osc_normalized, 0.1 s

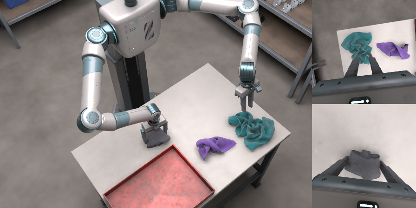R 468 -205 13, 0 -1 -100, 18 98 -1, 119. L 733 221 212, 21 0 -98, 0 -100 0, 37. Base. Camera 1274 -698 1690, -48 31 -82, 61 79 -6

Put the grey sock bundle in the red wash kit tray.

[-0.002, 0.000, -0.002, 0.000, 0.000, 0.000, -0.24, 0.000, 0.000, 0.000, 0.000, 0.000, 0.000, 0.43, 0.000, 0.000, 0.000]
